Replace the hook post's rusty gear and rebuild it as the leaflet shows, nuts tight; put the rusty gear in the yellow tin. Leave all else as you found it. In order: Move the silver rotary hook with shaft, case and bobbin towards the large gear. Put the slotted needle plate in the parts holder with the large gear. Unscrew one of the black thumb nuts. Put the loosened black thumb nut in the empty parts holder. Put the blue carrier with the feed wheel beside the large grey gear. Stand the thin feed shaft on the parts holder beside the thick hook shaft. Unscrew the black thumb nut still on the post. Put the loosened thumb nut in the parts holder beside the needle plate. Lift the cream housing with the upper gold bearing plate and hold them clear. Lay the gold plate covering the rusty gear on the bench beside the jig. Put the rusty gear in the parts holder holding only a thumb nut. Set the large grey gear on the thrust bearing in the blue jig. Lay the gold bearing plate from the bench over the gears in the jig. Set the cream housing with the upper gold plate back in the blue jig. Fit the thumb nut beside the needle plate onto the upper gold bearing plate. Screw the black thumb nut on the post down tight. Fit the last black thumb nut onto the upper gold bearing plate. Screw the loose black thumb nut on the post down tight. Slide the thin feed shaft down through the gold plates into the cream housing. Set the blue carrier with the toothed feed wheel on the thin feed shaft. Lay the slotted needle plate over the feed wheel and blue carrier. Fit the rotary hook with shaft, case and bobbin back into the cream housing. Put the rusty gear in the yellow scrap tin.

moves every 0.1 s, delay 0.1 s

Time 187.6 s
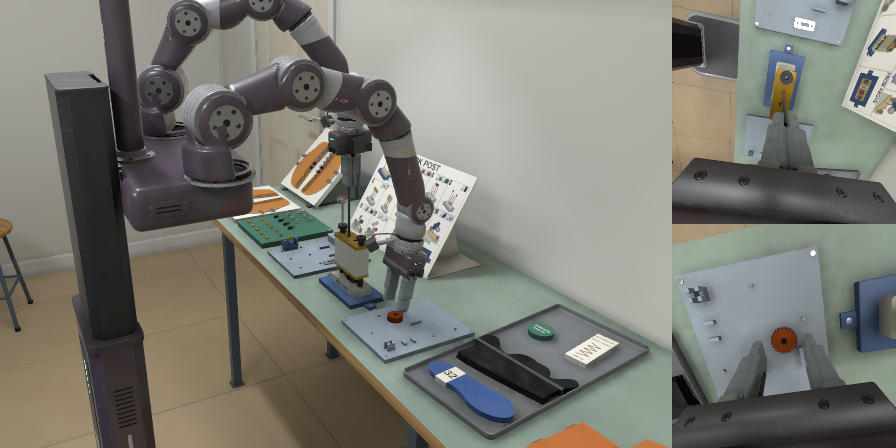C522 R535672570485599492452500587044e515554560 L507613615500600501587500549004e458507611

R499518499 L500482498
R499517500 L500478498501500501500
R498510500 L499480498
L499484499
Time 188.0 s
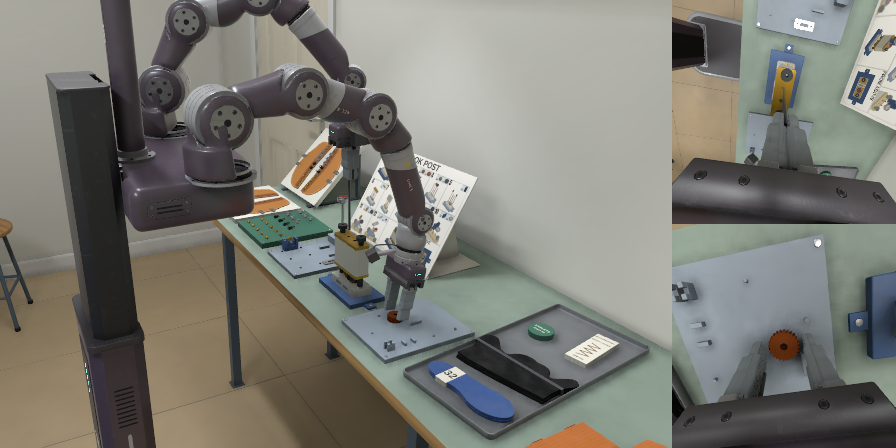C522 R535679570485599492452500587044e515561560 L507606614499600502587500549004e456503610

R499499500 L499491499
L499496500
hold
R499499500499500500460
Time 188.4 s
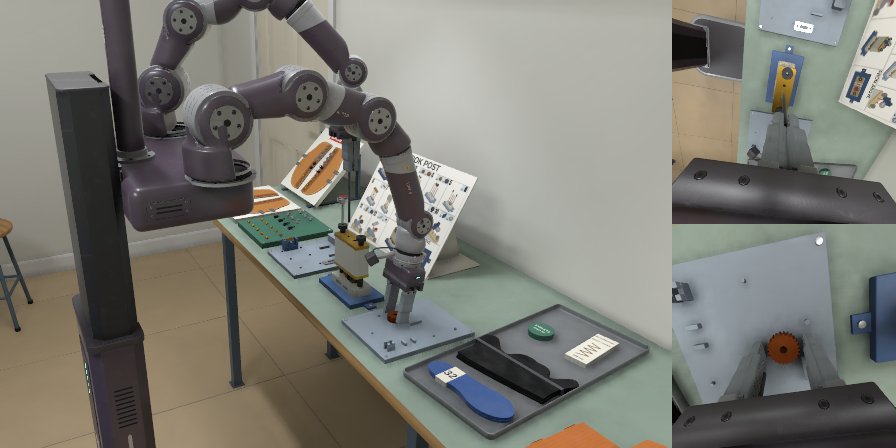C522 R535679570485599492452500587044e515561560 L507603614498600502587501549004e455502610

R499499500499500500460
R499499500500500500466
hold
hold
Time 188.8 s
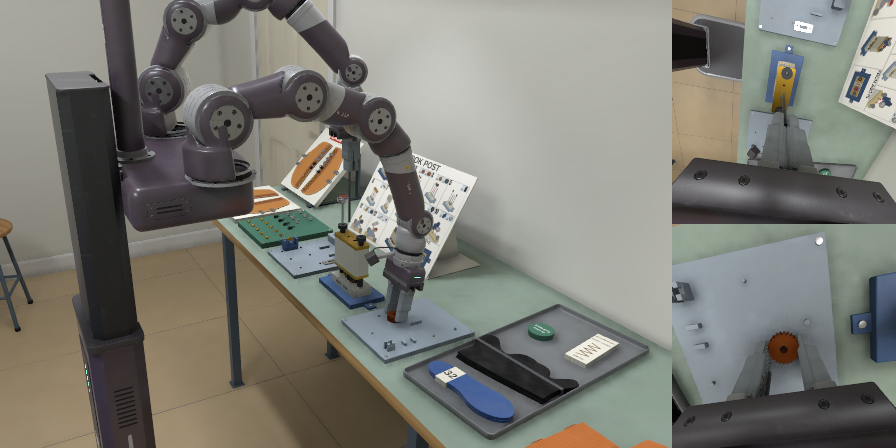C522 R535679570485599492451500587034e515561560 L508603614498600502587501549004e455502610

hold
R499490500 L498508500
R499480499 L498516501
R502466494500501499500 L498520502
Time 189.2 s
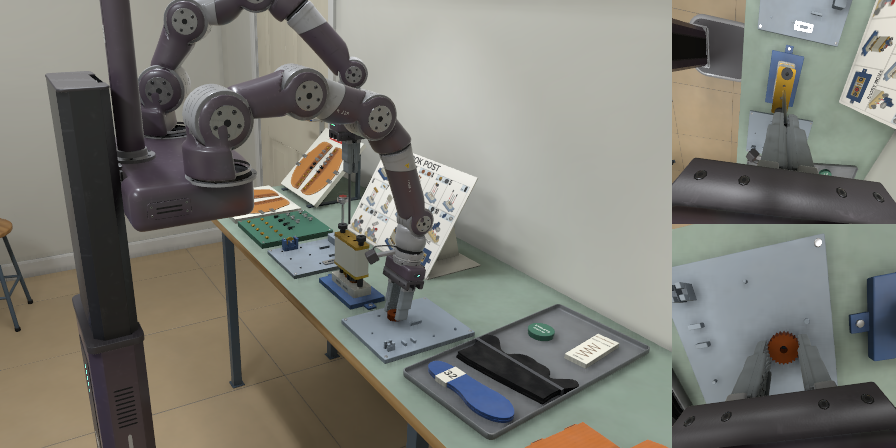C522 R535676570485599492452500587034e515557560 L507607614498600502587501549004e457504610

R507459487500502499500 L498519501
R516466473500504498500 L497515500
R522480459500506498500 L498510500
R527488451501507497500
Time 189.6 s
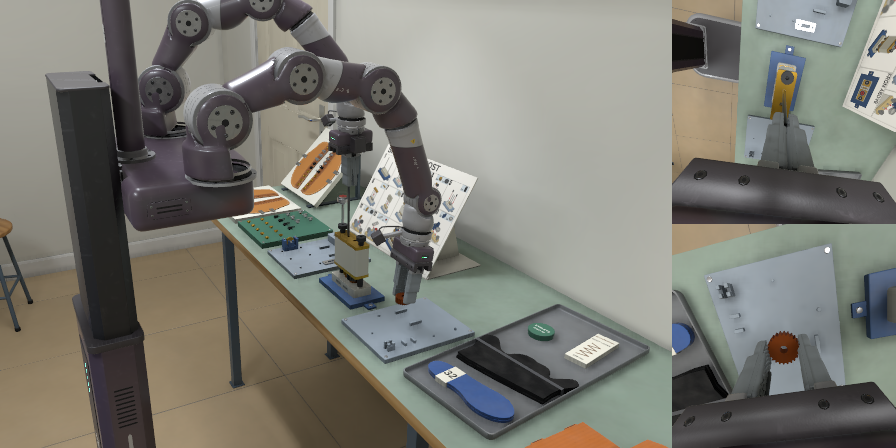C522 R542663560488599493456501590034e518545552 L507614615498600501587501549004e459507611

R529490450501507496500
R529491450500507496500 L499499500
R528491450500508496500
R528491450500508496500
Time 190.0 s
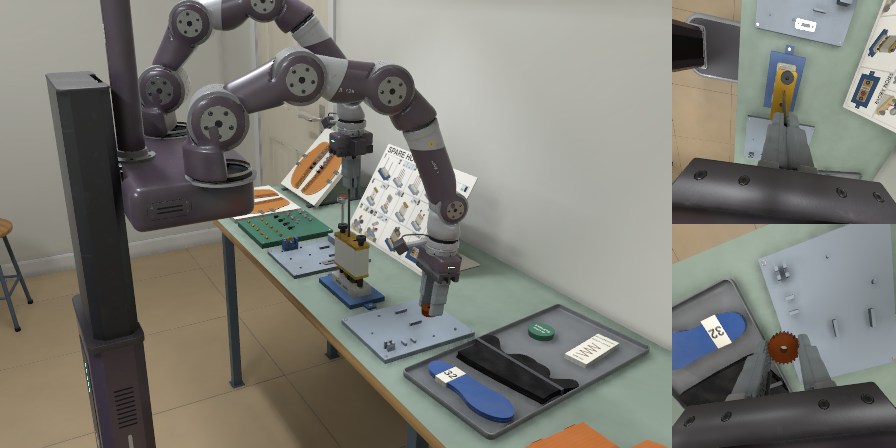C522 R554660539492600496466501594034e522543536 L507614615498600502587501549004e459508611

R529491451501507496500
R529491450501507496500
R529491450501507496500
R527491452501507496500
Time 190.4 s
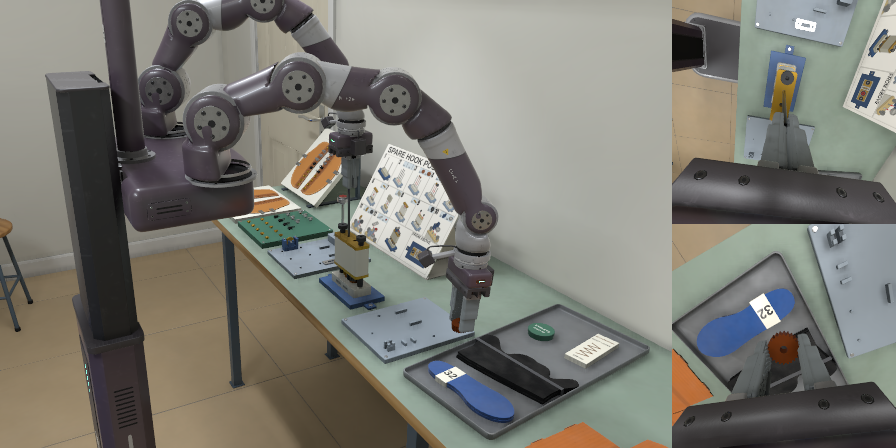C522 R566656518496600499476500597034e524545521 L507614615498600502587501549004e459508611

R525491455501507496500
R519493465500506497500
R513495477500504498500
R506497489
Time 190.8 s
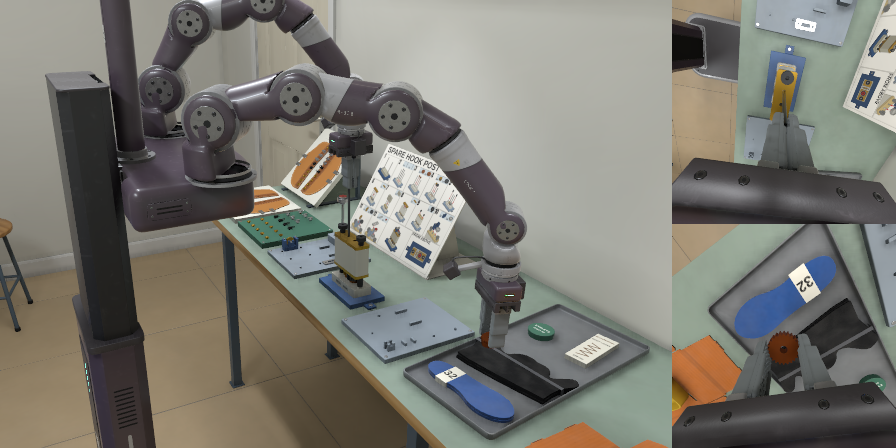C522 R575654503500600500484500599034e524549512 L507614615498600502587501549004e459508611

R502497496
hold
hold
hold
hold
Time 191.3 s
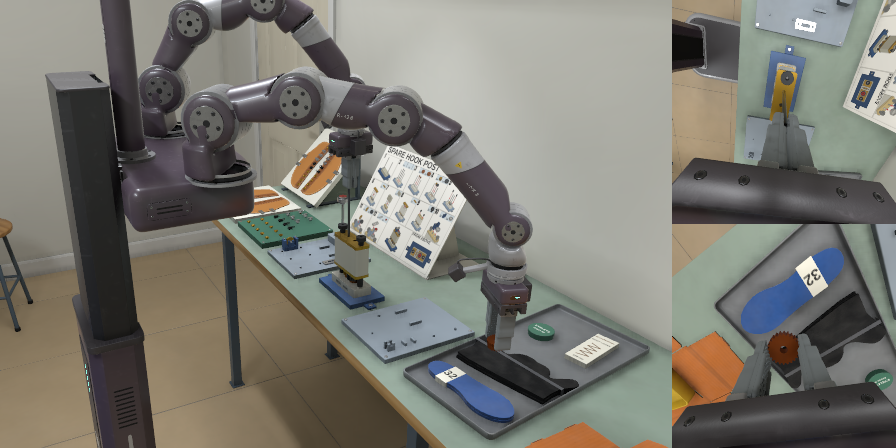C522 R576654502500600500485500599034e524550511 L507614615498600502587501549004e459508611

R498498501
hold
hold
hold
L498508500
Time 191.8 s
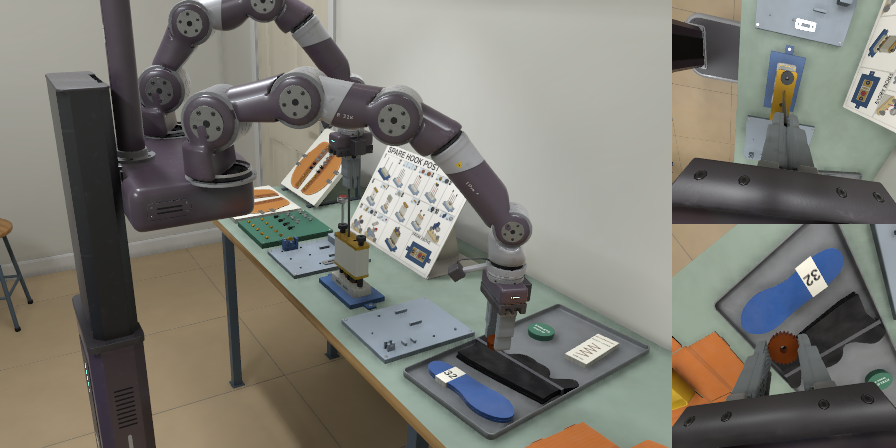C522 R576654502500600500485500599034e524550511 L507614615498600502587501549004e459508611

L498518500
L499526500
L499529501501500500500
L498530501
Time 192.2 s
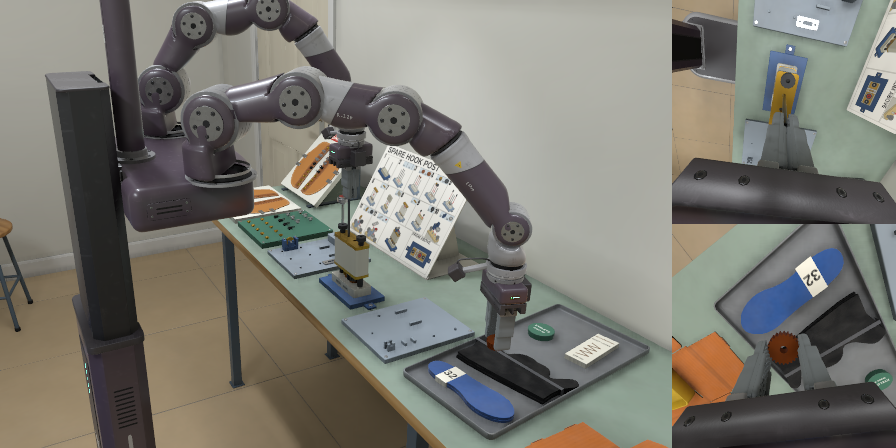C522 R576654502500600500485500599034e524550511 L507624615498600502587501549004e463514611

L498527500
L498520500
L498512500
L499505501
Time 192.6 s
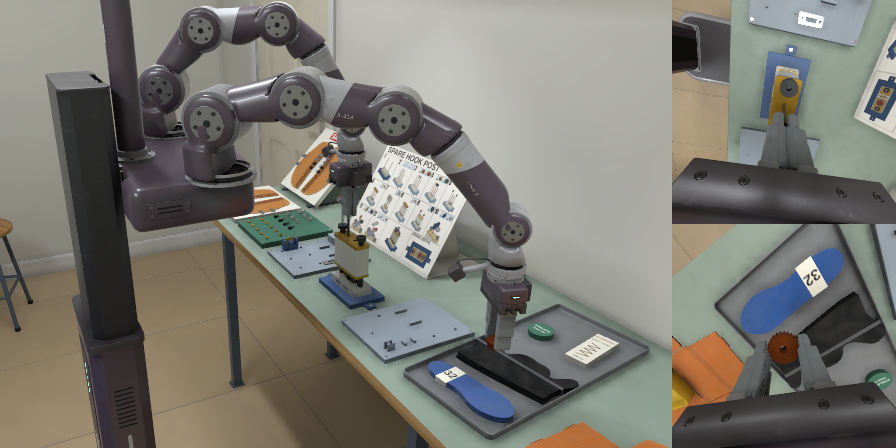C522 R576653502500600500485500599034e524550511 L508633615498600503587501549004e467520611

hold
R499499501 L498503501
hold
hold
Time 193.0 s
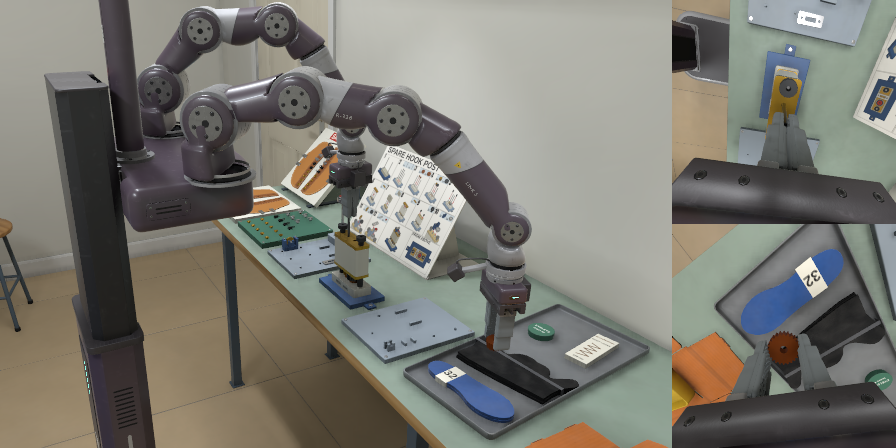C522 R576654502500600500485500599034e524550511 L508633615498600503587501549004e467520611

L498499500
L498496500
hold
hold
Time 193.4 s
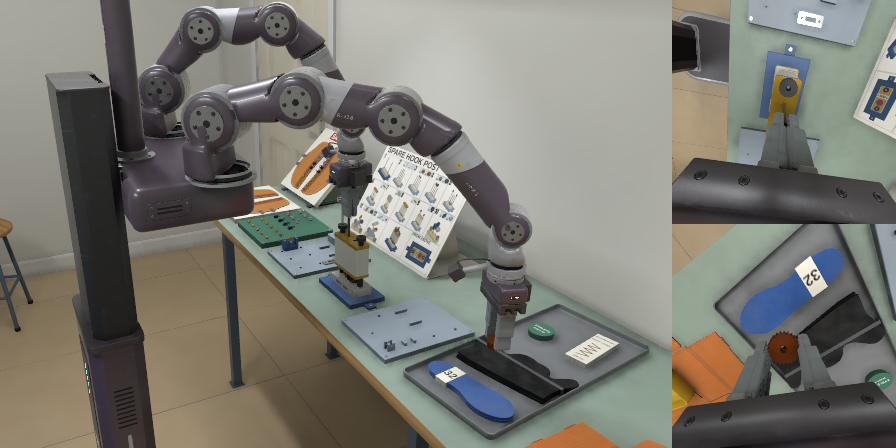C522 R576654502500600500485500599034e524550511 L508632615498600502587501549004e466520611

hold
L498498501
hold
hold
L497499500500500498500
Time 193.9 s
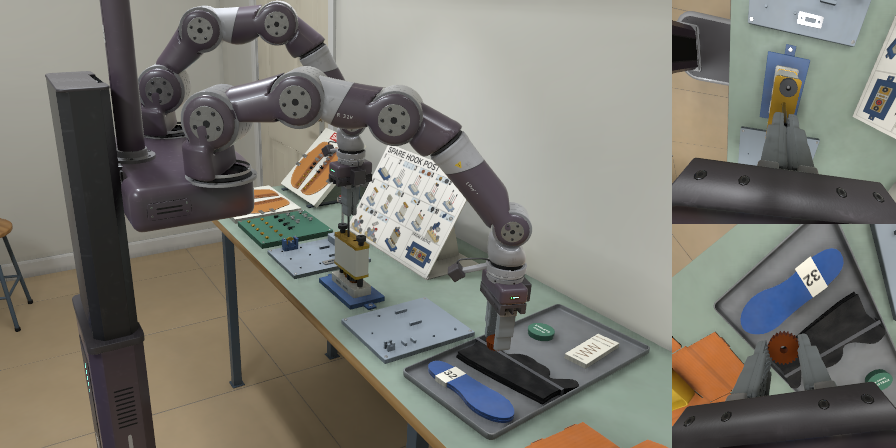C522 R576654502500600500485500599034e524550511 L507632615498600502587501549004e466519611

L497501500
L497504500500501498500
L498505501
hold
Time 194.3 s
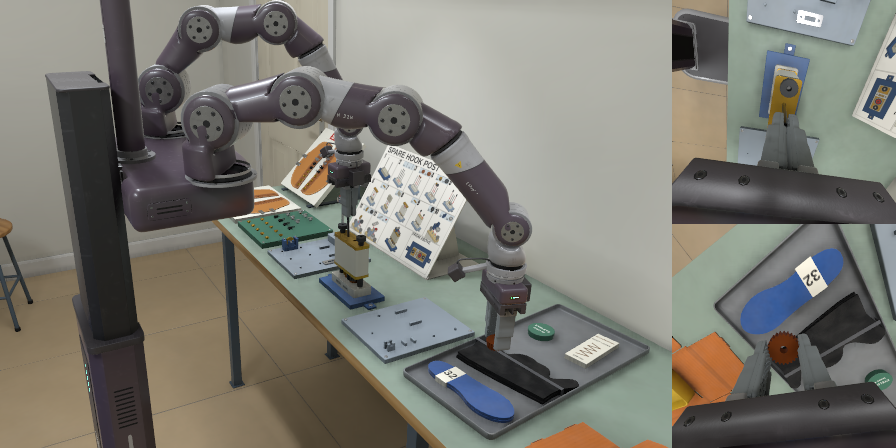C522 R576654502500600500485500599034e524550511 L507633614500600502588498548004e466519611

hold
hold
L498499501
L498496501
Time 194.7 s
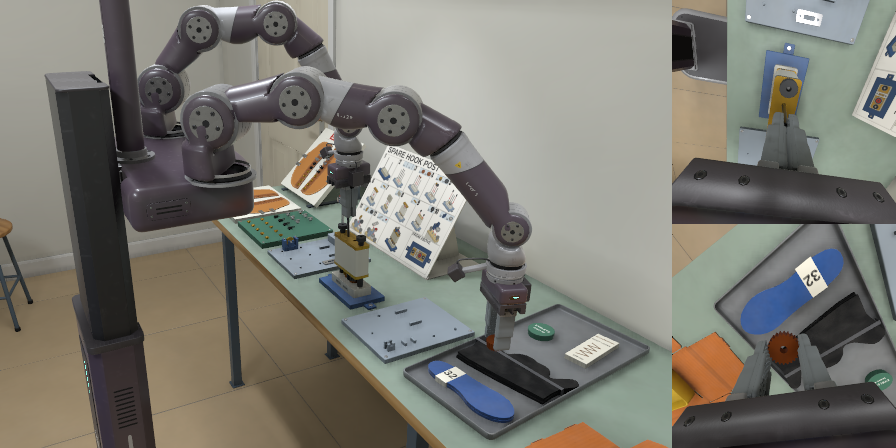C522 R576654502500600500485500599034e524550511 L507633615501600502588498548004e466519611

L498495500
L498496500
hold
hold
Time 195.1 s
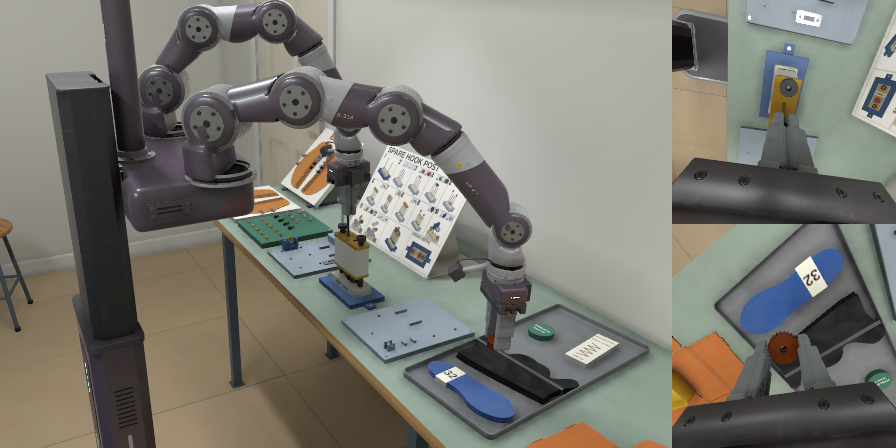C522 R576654502500600500485500599034e524550511 L507632615501600502588498548004e465518611

L499499500501500501500
L500500499502500501500
L499503499
L499506500
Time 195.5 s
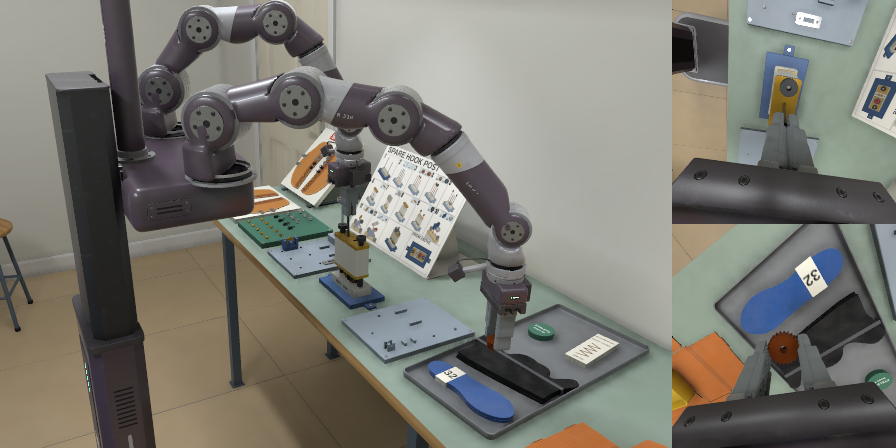C522 R576654502500600500485500599034e524550511 L507632614499600504588499548004e466519610

hold
hold
hold
hold
L498499501
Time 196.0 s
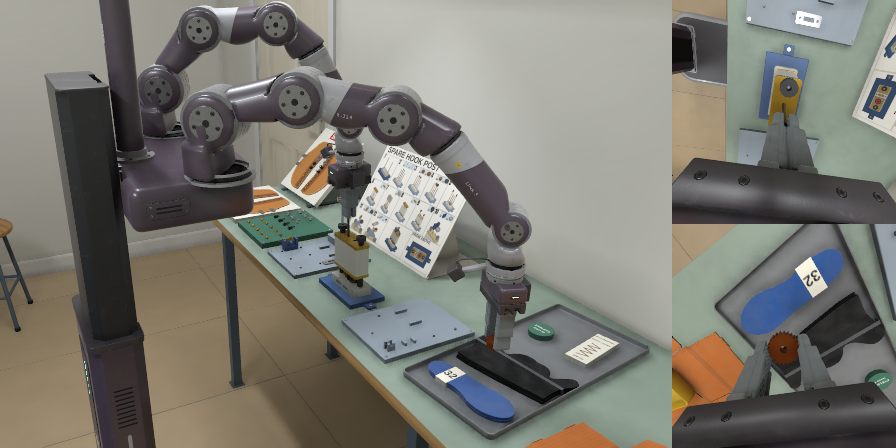C522 R576654502500600500485500599034e524550511 L507633614499600504588499548004e466520610

L498496500
L498495500
hold
hold
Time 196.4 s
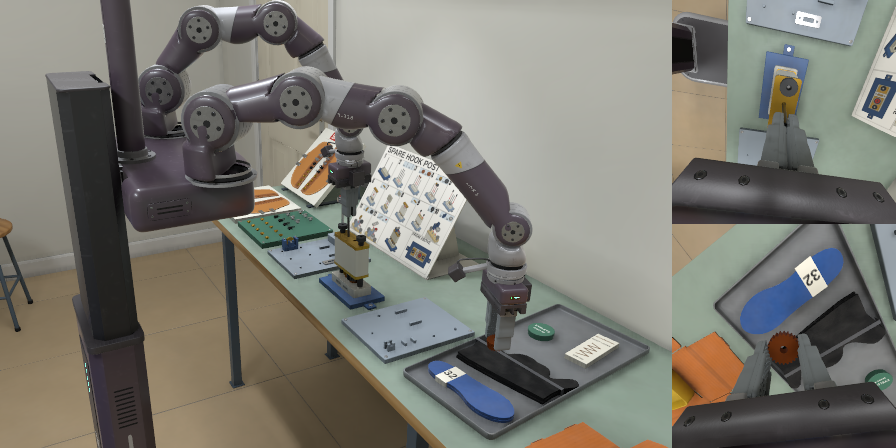C522 R576654502500600500485500599034e524550511 L507632614500600504588498548004e466519610

hold
L499499502498500500500
L499499503496500500500
L499502503
